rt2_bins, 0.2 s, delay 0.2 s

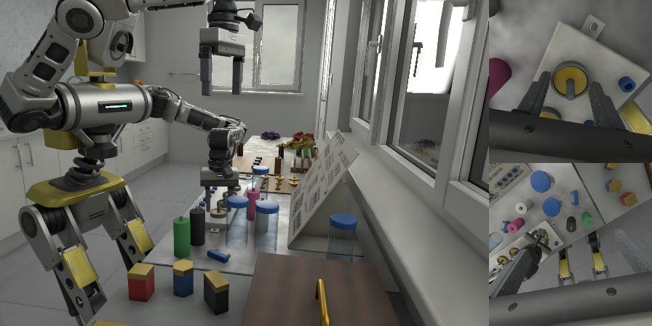R 491 -29 400, 0 0 -100, 0 -100 0, 110. L 380 131 47, -1 0 -100, -82 -58 1, 52. Base. Camera 895 -660 420, -46 85 -24, 87 49 3

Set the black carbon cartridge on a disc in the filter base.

0 128 128 128 128 128 128 0 128 127 145 128 128 128 135 128 128 128
